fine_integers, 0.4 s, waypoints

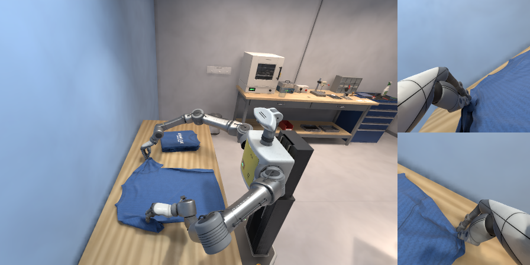R 801 -344 43, -8 15 -99, 99 -8 -9, 0, tips 18 47 134, 26 58 137, 3 49 134, -11 49 130. L 687 185 58, 59 -3 -81, -81 -1 -59, 0, tips 18 -50 133, 26 -55 136, 6 -49 134, -11 -52 132. Base. Camera 518 813 963, -8 -86 -50, -100 6 7
80124,-34429,4293,-21912,-20191,-667,0,1794,4688,13403,2646,5770,13679,323,4863,13371,-1129,4930,13030,68690,18532,5816,-18710,18670,-6432,0,1850,-4988,13329,2625,-5500,13600,636,-4943,13412,-1129,-5156,13156,0,0,0

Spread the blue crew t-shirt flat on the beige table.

80113,-34412,4237,-21905,-20195,-678,0,2168,7749,11840,1994,3442,12644,514,4163,12964,-1119,5154,13081,70205,20956,8573,-18453,20359,-6625,0,2149,-7786,11830,1982,-3405,12592,575,-4099,12939,-1128,-5177,13166,-6,-3,0
